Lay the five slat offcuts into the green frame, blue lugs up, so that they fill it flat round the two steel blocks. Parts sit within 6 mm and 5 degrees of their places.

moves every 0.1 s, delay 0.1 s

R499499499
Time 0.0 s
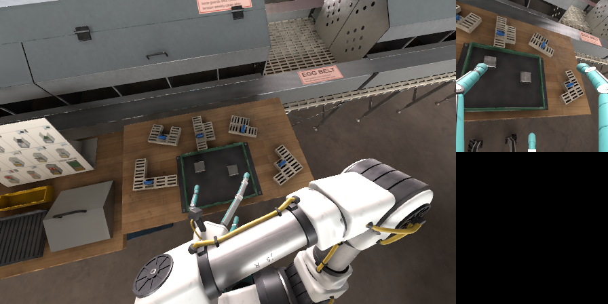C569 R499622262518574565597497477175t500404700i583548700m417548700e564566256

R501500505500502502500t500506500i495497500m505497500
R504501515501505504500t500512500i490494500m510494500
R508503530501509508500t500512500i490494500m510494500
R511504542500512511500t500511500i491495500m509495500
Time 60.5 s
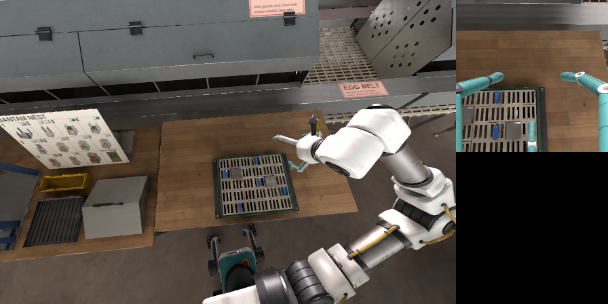C569 R560634309500589545590519461116t500436699i556532700m444532700e633609248

hold
hold
hold
hold
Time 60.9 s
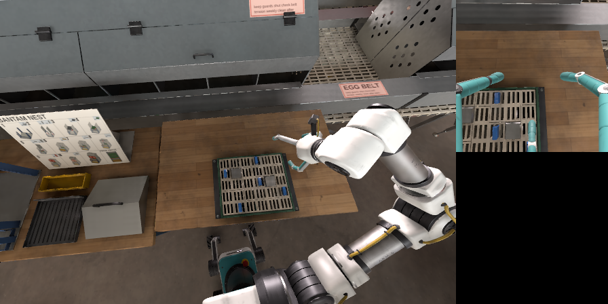C569 R560634309500590545590519461116t500436699i556532700m444532700e633609248

hold
hold
hold
hold
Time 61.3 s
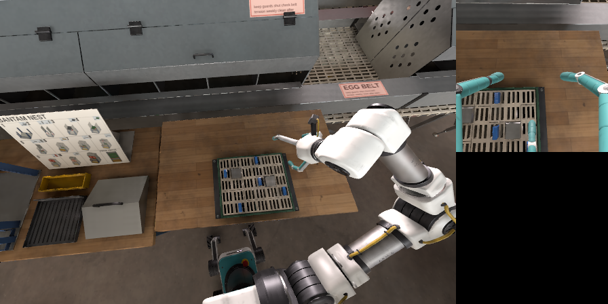C569 R560634309500590544590519461116t500436699i556532700m444532700e633609248

done
